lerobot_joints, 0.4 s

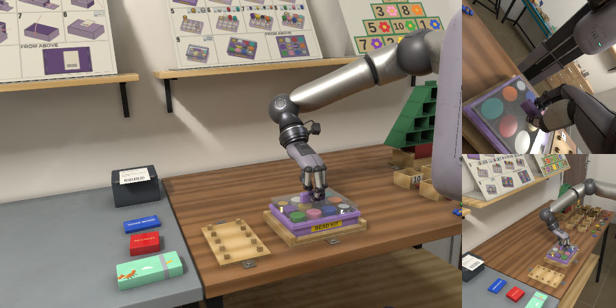R joints 96 27 64 80 -47 -88 -126, 426 -65 71, -2 2 -100, -98 20 3, 7, tips 13 28 104, 19 49 105, 5 48 105, -9 37 47. Torso joints 765. Base. Camera -98 452 367, 83 -50 -26, -53 -84 -7
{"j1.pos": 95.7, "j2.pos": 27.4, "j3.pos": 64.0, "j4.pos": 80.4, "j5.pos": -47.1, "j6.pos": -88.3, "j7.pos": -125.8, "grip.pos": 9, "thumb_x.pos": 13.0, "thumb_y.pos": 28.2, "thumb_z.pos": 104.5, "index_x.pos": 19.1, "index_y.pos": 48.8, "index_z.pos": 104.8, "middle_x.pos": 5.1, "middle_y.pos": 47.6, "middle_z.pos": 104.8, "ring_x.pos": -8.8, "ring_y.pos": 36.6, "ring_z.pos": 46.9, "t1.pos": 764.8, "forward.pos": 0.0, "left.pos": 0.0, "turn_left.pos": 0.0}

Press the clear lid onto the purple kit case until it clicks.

{"j1.pos": 95.7, "j2.pos": 27.5, "j3.pos": 63.9, "j4.pos": 80.5, "j5.pos": -47.0, "j6.pos": -88.3, "j7.pos": -125.8, "grip.pos": 19, "thumb_x.pos": 13.0, "thumb_y.pos": 23.4, "thumb_z.pos": 104.7, "index_x.pos": 19.4, "index_y.pos": 53.6, "index_z.pos": 104.8, "middle_x.pos": 5.4, "middle_y.pos": 52.3, "middle_z.pos": 105.1, "ring_x.pos": -8.8, "ring_y.pos": 35.8, "ring_z.pos": 47.4, "t1.pos": 764.8, "forward.pos": 0.0, "left.pos": 0.0, "turn_left.pos": 0.0}
